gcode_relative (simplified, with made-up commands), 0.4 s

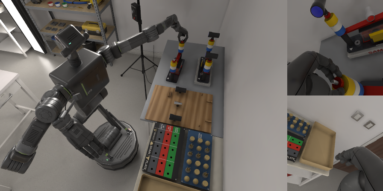R 381 -305 450, 0 0 -100, 100 0 0, 96, tips 15 -12 123, 21 106 124, 4 106 125, -13 107 122, -28 104 102. L 305 838 228, 0 0 -100, -77 -64 0, 18, tips 16 -30 124, 25 -66 127, 6 -61 124, -10 -42 59, -22 -41 53. Base. Camera 743 -406 1126, -36 50 -79, 84 53 -5

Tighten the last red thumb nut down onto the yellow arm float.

T1 G91 G1 X0.4 Y-0.3 Z-0.2
T2 G91 G1 X0.0 Y-0.7 Z-0.2 A0.0 B-0.1 C3.5 S3.4
T2 M100 (thumb) 0.7 4.9 2.3
T2 M100 (index) 1.2 -4.9 1.4
T2 M100 (middle) 0.0 -1.7 0.8
T2 M100 (ring) 0.1 -0.4 -1.3
T2 M100 (little) -0.5 0.0 -1.2
